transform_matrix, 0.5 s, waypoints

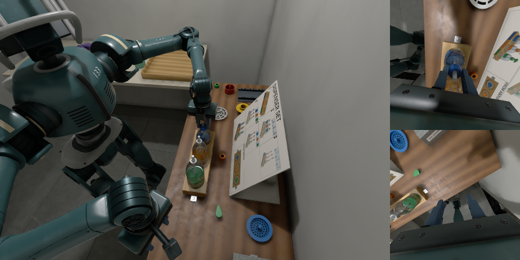R 499 -239 1105, 0 1 -100, -8 -100 -1, 52. L 416 225 982, 0 0 -100, 98 19 0, 30. Base. Camera 661 -300 1624, -31 57 -76, 90 43 -5
right matrix: 0.997 -0.077 0.002 0.499 -0.077 -0.997 0.008 -0.239 0.002 -0.008 -1.000 1.105; gripper: 0.052
left matrix: -0.194 0.981 0.004 0.416 0.981 0.194 -0.003 0.225 -0.003 0.004 -1.000 0.982; gripper: 0.030
base: 0.000 0.000 0.000

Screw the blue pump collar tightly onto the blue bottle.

right matrix: 0.997 -0.077 0.002 0.500 -0.077 -0.997 0.007 -0.238 0.001 -0.007 -1.000 1.104
left matrix: 0.795 0.607 0.005 0.418 0.607 -0.795 -0.002 0.225 0.003 0.004 -1.000 0.980; gripper: 0.026
